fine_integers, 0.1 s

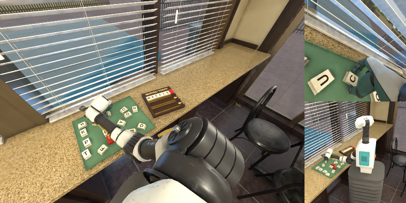R 592 -320 28, 0 0 -100, 80 -60 -1, 43, tips 15 18 125, 24 76 125, 6 75 125, -10 41 66, -21 39 59. Base. Head -56 46. Camera 38 -71 676, 39 -58 -72, -83 -56 0
59225,-31979,2797,-28033,-14084,39,4293,1465,1765,12459,2378,7567,12526,600,7550,12512,-964,4051,6570,-2132,3949,5918,0,0,0,-9776,8004

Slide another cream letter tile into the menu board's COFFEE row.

59211,-31904,2410,-28088,-14112,39,4308,1471,1752,12460,2324,7574,12559,598,7568,12516,-970,4062,6590,-2112,3951,5924,9,19,2,-9751,7997
